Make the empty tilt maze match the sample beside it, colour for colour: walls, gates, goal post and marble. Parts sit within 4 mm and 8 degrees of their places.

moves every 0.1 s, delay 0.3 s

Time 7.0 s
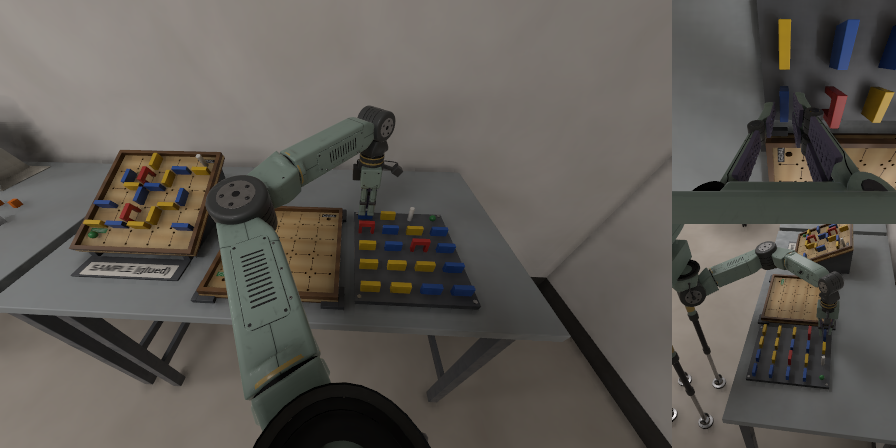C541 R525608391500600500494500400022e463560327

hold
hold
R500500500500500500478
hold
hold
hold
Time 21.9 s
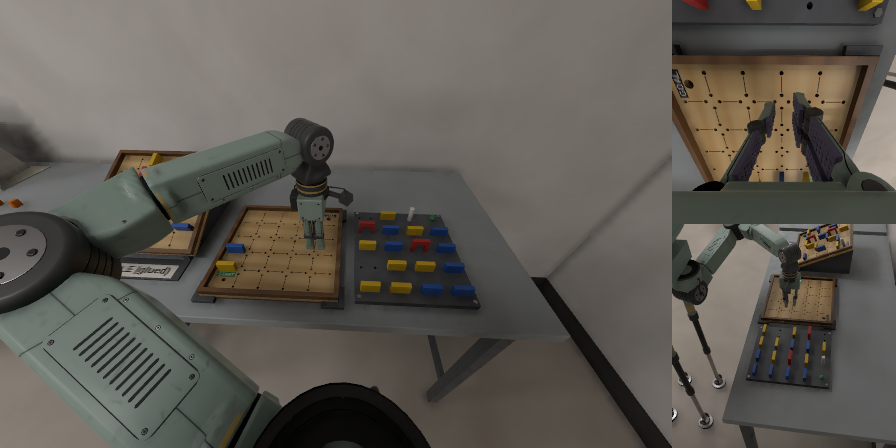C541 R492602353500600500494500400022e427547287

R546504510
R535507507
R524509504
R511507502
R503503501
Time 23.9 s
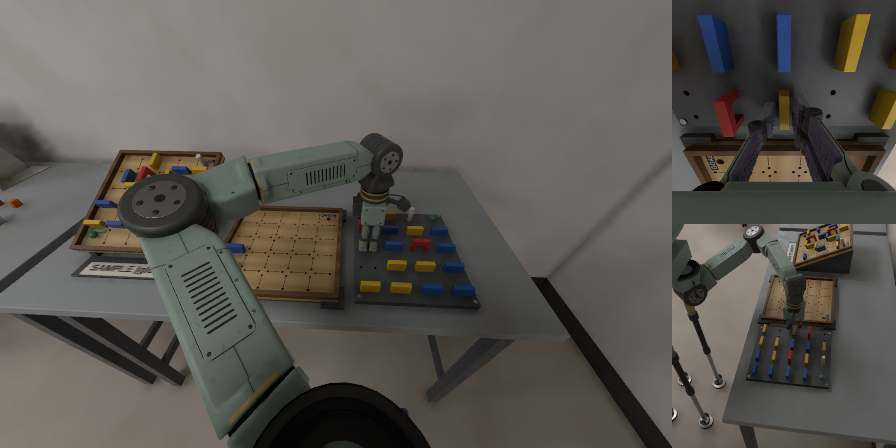C541 R523611359500600500494500400019e446551312

hold
R500498500
R500492500
R499485500
R495477501
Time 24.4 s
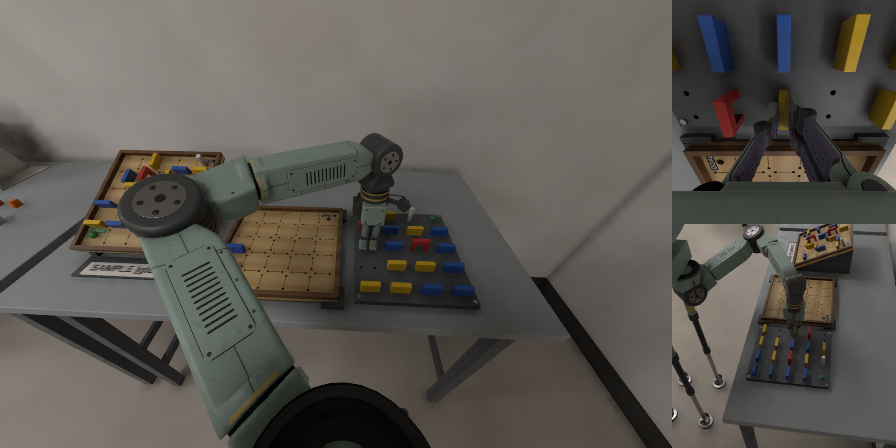C541 R523611359500600500493500400011e446551312

R488473502
R474475504
R461482506
R451490508
R448496508
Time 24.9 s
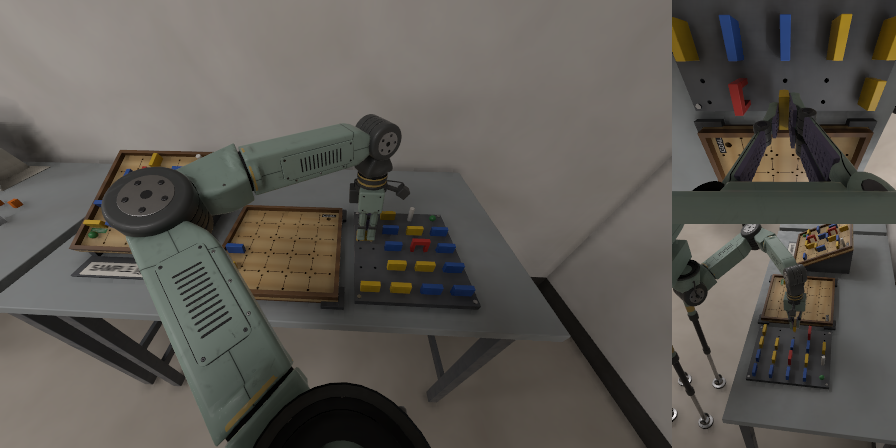C541 R520601359500600500493500400011e445547310

R446499508
R446500508
R447501508
R446501508
R446500509
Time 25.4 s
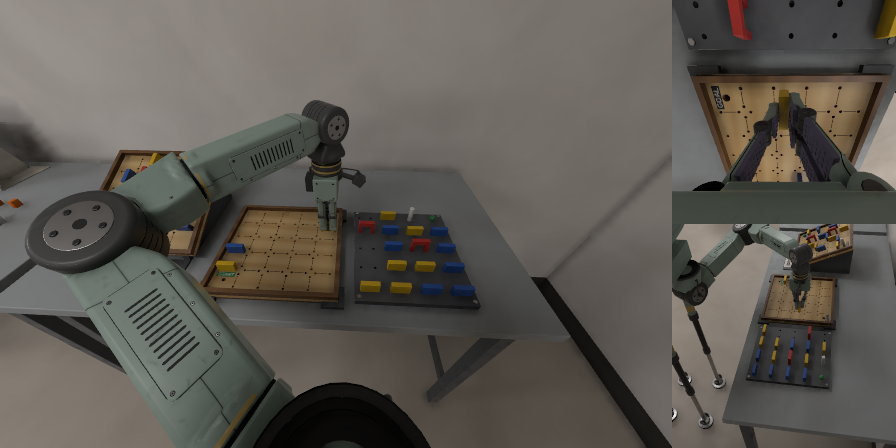C541 R494597363501600500493500400011e434549299

R448500509
R449502508
R452504507
R459507506
R470510505
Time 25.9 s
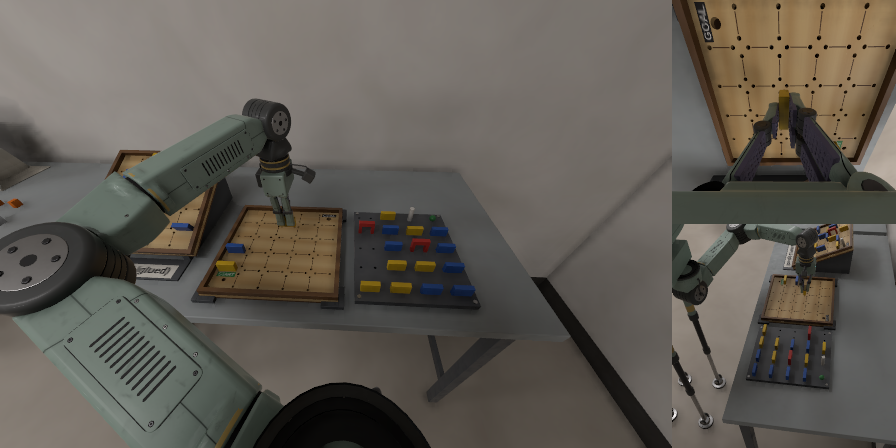C541 R466597368501600500493500400011e426552289

R483513503
R493514501
R499509500
R500503500
hold
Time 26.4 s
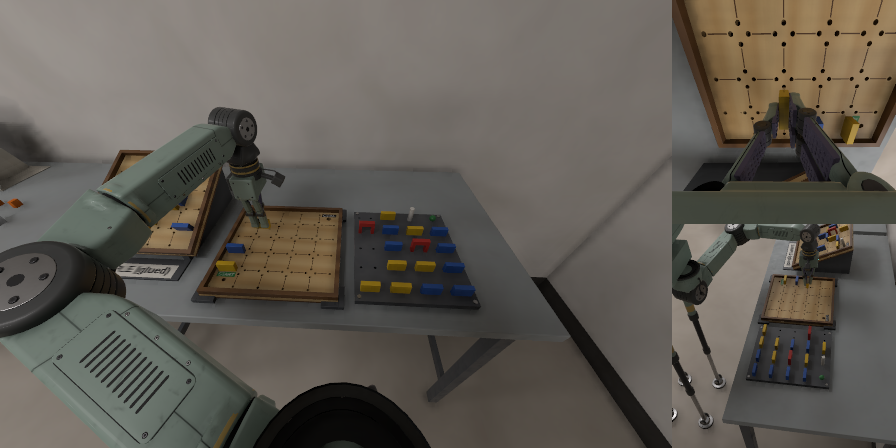C541 R450602370500600500493500400011e423556286

hold
R500507500
R500514500500499500500
R500515500
R500512500
R500509500
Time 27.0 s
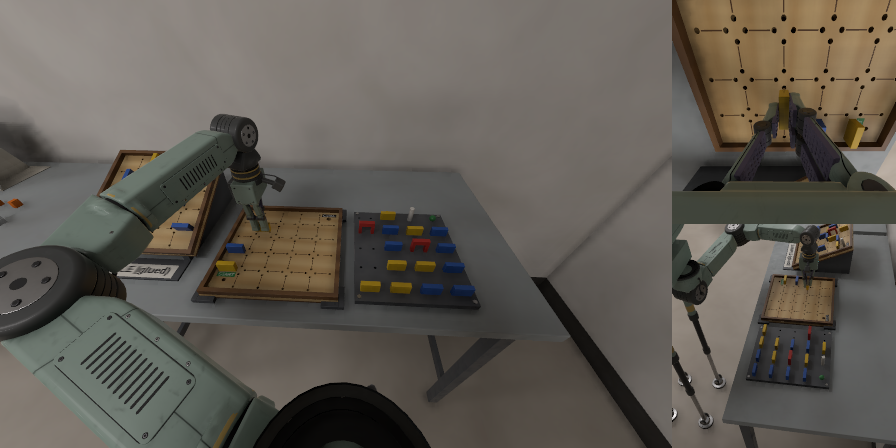C541 R450606370500600500494500400011e423558285

R500509500
hold
R500502500
hold
hold
